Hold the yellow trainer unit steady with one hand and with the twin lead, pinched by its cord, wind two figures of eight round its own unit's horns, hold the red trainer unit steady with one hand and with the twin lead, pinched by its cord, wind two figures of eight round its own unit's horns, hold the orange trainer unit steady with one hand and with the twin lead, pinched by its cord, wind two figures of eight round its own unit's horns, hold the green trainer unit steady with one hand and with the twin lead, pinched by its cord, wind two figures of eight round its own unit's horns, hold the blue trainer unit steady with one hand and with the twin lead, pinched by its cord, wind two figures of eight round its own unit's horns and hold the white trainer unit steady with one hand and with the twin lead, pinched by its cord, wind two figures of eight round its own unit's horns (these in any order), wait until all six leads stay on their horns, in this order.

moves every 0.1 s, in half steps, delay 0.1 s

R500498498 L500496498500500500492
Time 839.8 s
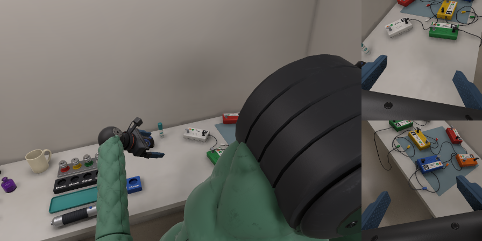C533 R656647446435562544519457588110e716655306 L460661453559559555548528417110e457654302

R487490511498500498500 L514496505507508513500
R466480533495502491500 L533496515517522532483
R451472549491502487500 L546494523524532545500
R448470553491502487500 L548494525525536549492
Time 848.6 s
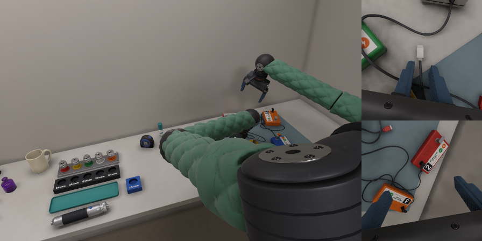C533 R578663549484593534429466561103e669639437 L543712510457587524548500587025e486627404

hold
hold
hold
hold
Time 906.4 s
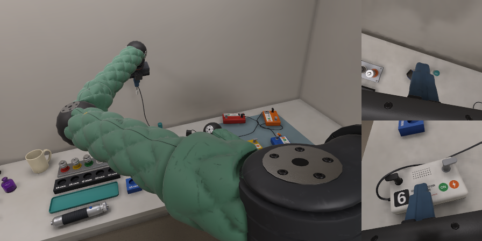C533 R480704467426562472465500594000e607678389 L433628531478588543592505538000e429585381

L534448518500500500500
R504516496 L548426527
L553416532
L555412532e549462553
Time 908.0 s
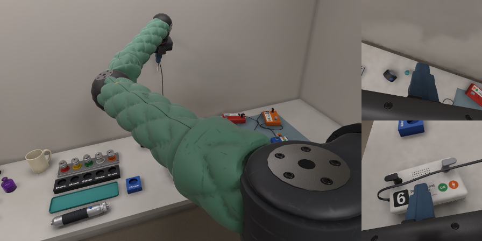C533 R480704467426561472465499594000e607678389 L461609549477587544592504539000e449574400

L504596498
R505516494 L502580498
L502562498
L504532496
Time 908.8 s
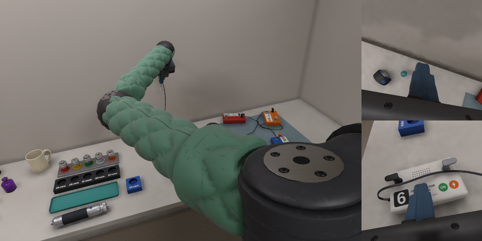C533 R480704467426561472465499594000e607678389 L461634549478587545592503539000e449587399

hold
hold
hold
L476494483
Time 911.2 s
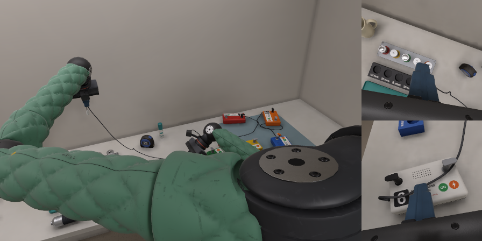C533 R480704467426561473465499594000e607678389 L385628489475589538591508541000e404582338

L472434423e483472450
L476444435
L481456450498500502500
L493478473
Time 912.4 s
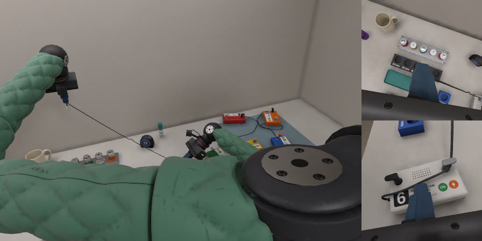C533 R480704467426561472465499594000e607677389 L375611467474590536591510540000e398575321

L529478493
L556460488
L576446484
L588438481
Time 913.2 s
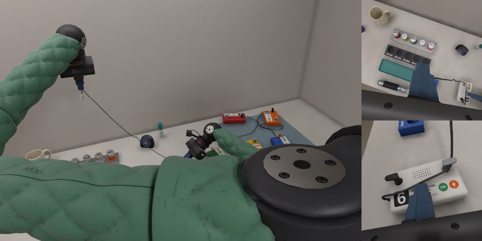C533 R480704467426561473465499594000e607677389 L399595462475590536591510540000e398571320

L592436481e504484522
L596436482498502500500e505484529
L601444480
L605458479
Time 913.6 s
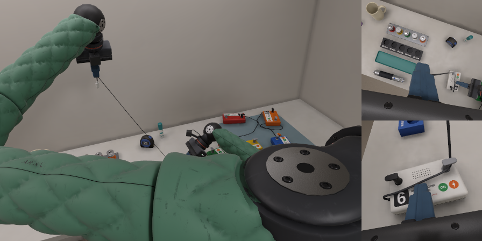C533 R480704467426561472465499594000e607678389 L419582458474590535591510539000e398567322

L611470479498502498500
L611480477496502498500
L611484479
L615484478
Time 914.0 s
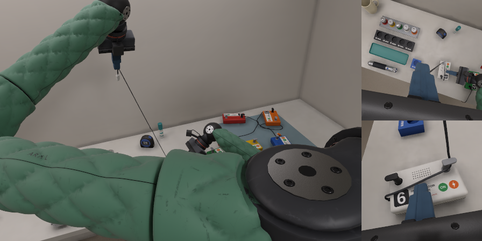C533 R480704467426561472465499594000e607678389 L440576453475590535592510538000e399565328

L613484479498502500500e515494550
L613486479e519488554
L612498481
L612510483498502498500
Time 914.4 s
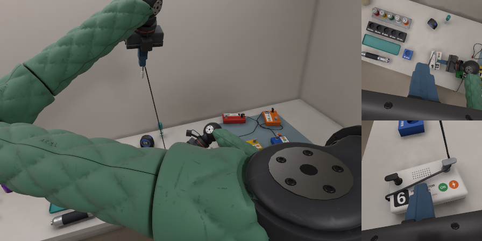C533 R480704467426561472465499594000e607677389 L463573449475591534592511537000e402563338

L610516485496502498500e526502563
L612520487e528478561
Re495492510 L612522487e528472561
L610522485498502500500e530462557
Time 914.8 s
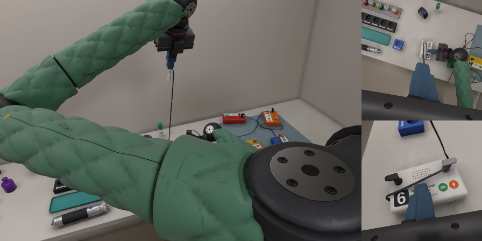C533 R480704467426561472465499594000e607678389 L487577445476591533592511537000e408561350

L612524483e536468564
L607530479498502500500e536472560
L597540472496502500500e536478556
L590552463e535494552
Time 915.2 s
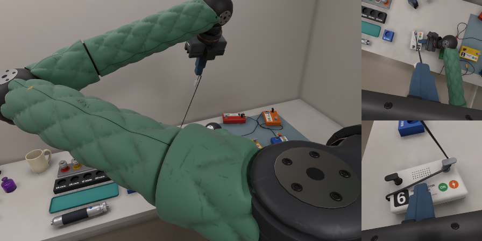C533 R480704467426561472465499594000e607677389 L509583442476592532593511536000e415553363

L587558459496500500500e537506554
L585560458494500501500e539488554
L586562461e544494559
L582564462496502502500e544512559
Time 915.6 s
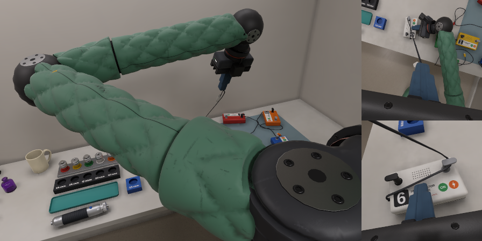C533 R480704467426561473465499594000e607677389 L527595434476592530593513535000e423550375

L561580470494502501500
L536594482
L515604491496500500500
L507610495496502502500
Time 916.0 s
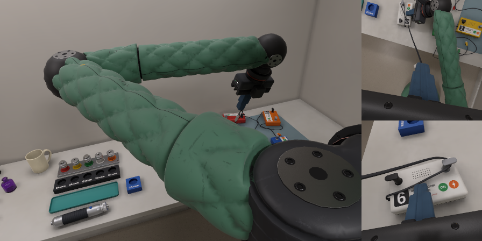C533 R480704467426561472465499594000e607677389 L539612428475593527593516534000e432555385

L504608496496502502500
L506600499496502502500
L506588499
L504564498498500500500
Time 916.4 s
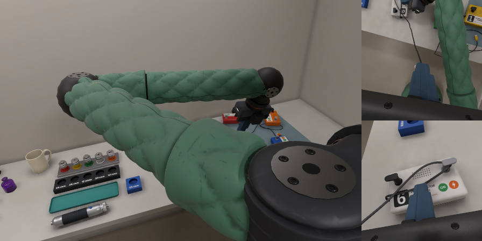C533 R480704467426561473465499594000e607677389 L540635427474593524593518532000e433569387

L504538498498500500500
hold
L502498498
hold
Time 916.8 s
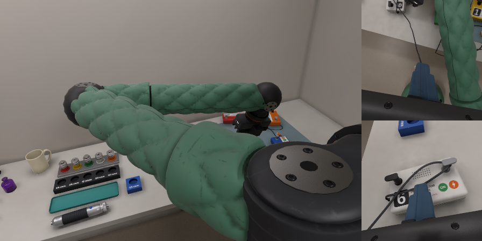C533 R480704467426561472465499594000e607677389 L540645427474594523593518532000e434575388

hold
hold
L502498500
hold
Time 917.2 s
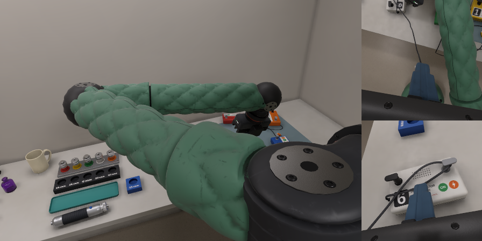C533 R480704467426561473465499594000e607677389 L540644427474594523593518532000e434575387

hold
hold
hold
hold
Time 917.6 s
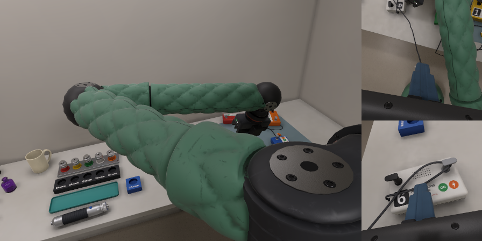C533 R480704467426561473465499594000e607677389 L540645427474594523593518532000e434575387

L475498485e478492476
L445498468
L422496456500498502500
R503516494 L413498449498498502500
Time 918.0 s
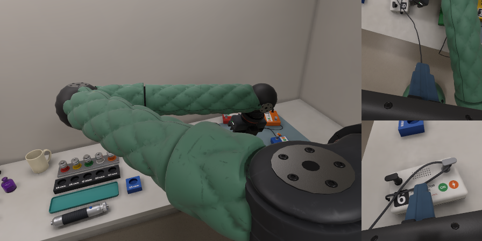C533 R480704467426561472465499594000e607677389 L535644425474594523593518532000e429573382

L411498449498500502500
R504516496 L409498448498500502500
L409496448
L409496448498500504500
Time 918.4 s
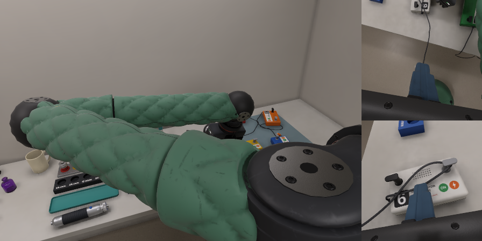C533 R480704467426561473465499594000e607677389 L515644414473594522593519532000e414572362

L409498450e450488380
L406498452498498504500e453488375
L401500462e459486371
L400502476
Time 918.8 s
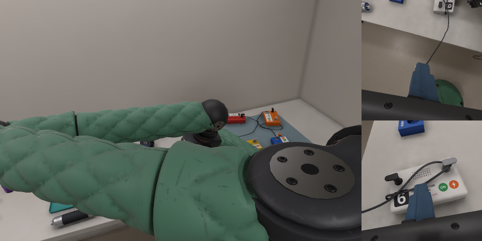C533 R480704467426561472465499594000e607677390 L494644404471593521592521532000e402569336

L395504483498498502500
L395504483498498504500
L395504485498500504500
L397502485498500504500
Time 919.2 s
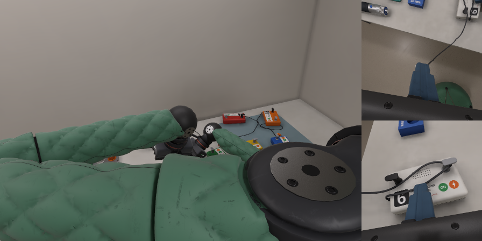C533 R480704467426561473465499594000e607677390 L472645400470593519592523533000e396568310

L397498489
L400492498
L408472517500498502500
L420452538498498504500
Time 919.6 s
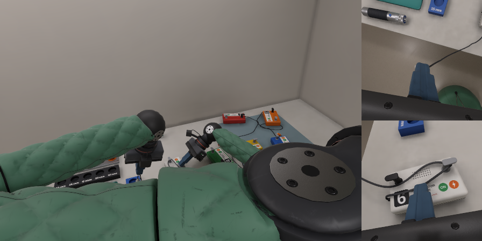C533 R480704467426561472465499594000e607677390 L453646398469593518591525533000e395567290

L426442551
Re491496505 L428438553e499482512
L431442549500500504500
L431442547
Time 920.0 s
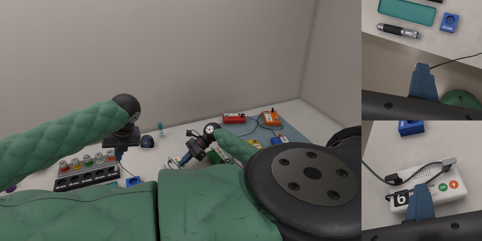C533 R480704467426561472465499594000e607677390 L435637407467593517591526533000e395565289

L442450538
L455462530498498502500
L476476516
hold
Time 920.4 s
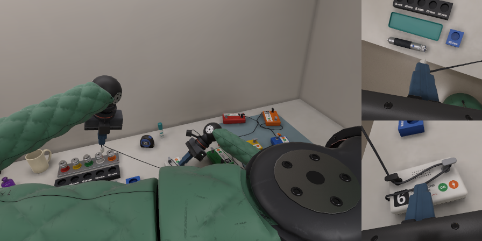C533 R480704467426561473465499594000e607677390 L421626417466593516590528533000e395562291

L502496498
hold
R503516494
hold
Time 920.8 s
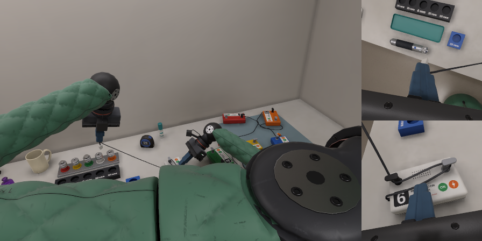C533 R480704467426561473465499594000e607677390 L420625417465593515590528533000e395562292

hold
hold
L504496500
hold
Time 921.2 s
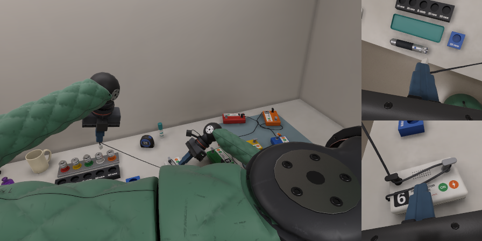C533 R480704467426561473465499594000e607677390 L420625418465593515590528533000e395562292

hold
hold
hold
hold
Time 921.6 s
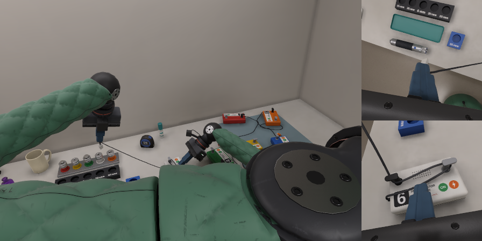C533 R480704467426561473465499594000e607677390 L420625418465593515590528533000e395562292

hold
hold
hold
hold
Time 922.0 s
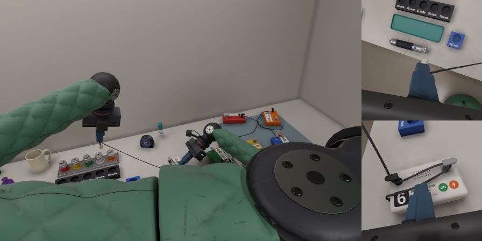C533 R480704467426561473465499594000e607677390 L420625418465593515590528533000e395562292

hold
hold
hold
hold
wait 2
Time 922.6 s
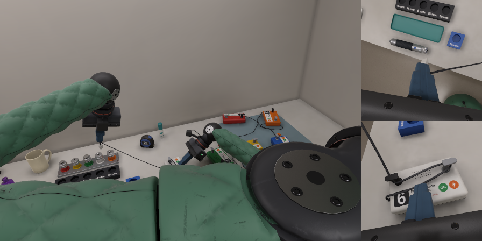C533 R480704467426561473465499594000e607677390 L420625418465593515590528533000e395562292

hold
hold
hold
hold
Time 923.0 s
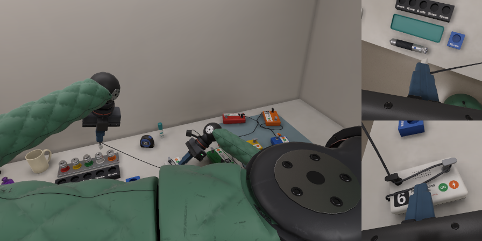C533 R480704467426561473465499594000e607677390 L420625418465593515590528533000e395562292

hold
hold
hold
hold
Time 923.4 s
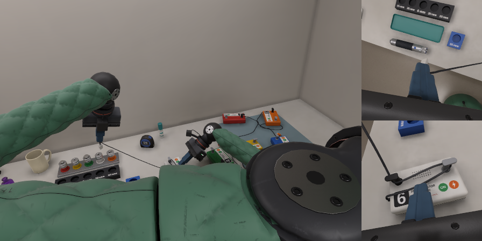C533 R480704467426561473465499594000e607677390 L420625418465593515590528533000e395562292

hold
hold
hold
hold
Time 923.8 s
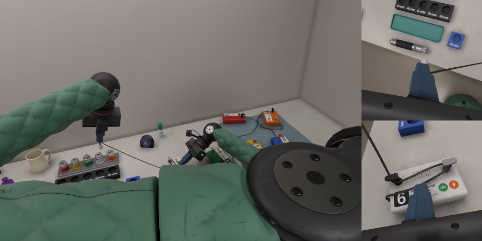C533 R480704467426561473465499594000e607677390 L420625418465593515590528533000e395562292

hold
hold
hold
hold
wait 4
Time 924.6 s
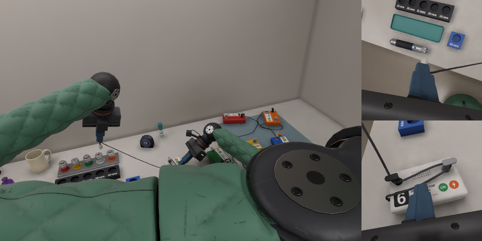C533 R480704467426561473465499594000e607677390 L420625418465593515590528533000e395562292

hold
hold
hold
L518482522502502500500
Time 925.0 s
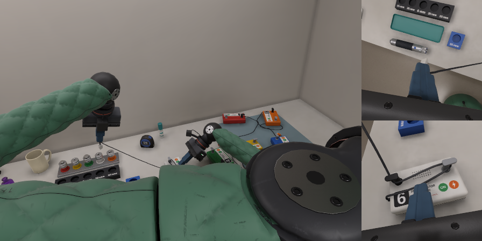C533 R480704467426561473465499594000e607677390 L420625418465593515590528533000e395562292

L536464546504502498500
L553450568504500498500
R504516498 L559446574504500496500e505474585
L562442579504502496500
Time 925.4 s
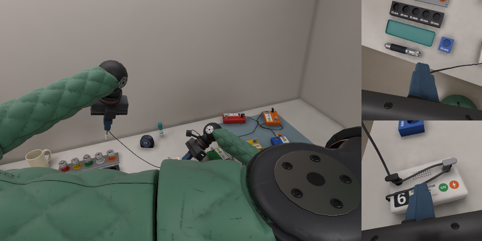C533 R480704467426561472465499594000e607677390 L428618428467593518590526534000e395560301

R504516496 L559442576506502497500
L559446576506502497500
L558452580506500497500
L557466588
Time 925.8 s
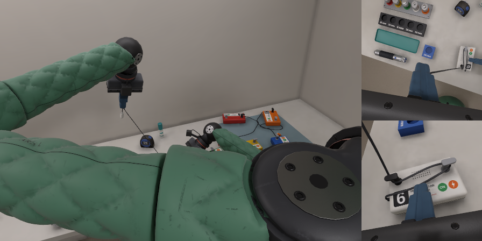C533 R480704468426561472465499594000e607678390 L440607445469593522592522533000e398555319

L555480594504502498500e530486604
L554486598506502497500e534488602
L553488596508502497500e535494594
L554492598508502497500e540502599
